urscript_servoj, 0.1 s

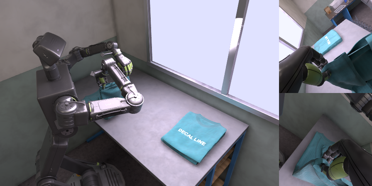R joints 79 3 -72 108 89 -75 -7, 272 146 285, 1 -3 -100, -33 94 -3, 3, tips 16 40 122, 21 58 124, 4 58 124, -13 56 122, -28 58 109. L joints 64 65 -53 106 109 -65 -36, 457 212 286, 7 -18 -98, -33 92 -19, 2, tips 16 -40 123, 21 -57 125, 3 -57 126, -12 -52 122, -28 -53 109. Torso joints 461. Base. Camera 110 -1003 1061, 27 75 -60, 92 -39 -7
servoj([1.3837, 0.0576, -1.2528, 1.8836, 1.5532, -1.3076, -0.1278]) # right
rq_move(246) # right
set_thumb([0.016, 0.040, 0.122]) # right
set_index([0.021, 0.058, 0.124]) # right
set_middle([0.004, 0.058, 0.124]) # right
set_ring([-0.013, 0.056, 0.122]) # right
set_little([-0.028, 0.058, 0.109]) # right
servoj([1.1200, 1.1262, -0.9308, 1.8422, 1.9110, -1.1347, -0.6291]) # left
rq_move(249) # left
set_thumb([0.016, -0.040, 0.123]) # left
set_index([0.021, -0.057, 0.125]) # left
set_middle([0.003, -0.057, 0.126]) # left
set_ring([-0.012, -0.052, 0.122]) # left
set_little([-0.028, -0.053, 0.109]) # left
set_torso([0.461])
set_base([0.000, 0.000, 0.0000])

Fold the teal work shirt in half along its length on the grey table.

servoj([1.4050, 0.0235, -1.2470, 1.8654, 1.5551, -1.3163, -0.1079]) # right
rq_move(255) # right
set_thumb([0.017, 0.044, 0.121]) # right
set_index([0.021, 0.054, 0.123]) # right
set_middle([0.004, 0.059, 0.124]) # right
servoj([1.1150, 1.1545, -0.9095, 1.8402, 1.9493, -1.1454, -0.6536]) # left
rq_move(255) # left
set_thumb([0.016, -0.046, 0.121]) # left
set_index([0.021, -0.052, 0.123]) # left
set_middle([0.004, -0.054, 0.124]) # left
set_ring([-0.012, -0.051, 0.122]) # left
set_base([0.000, 0.000, 0.0001])
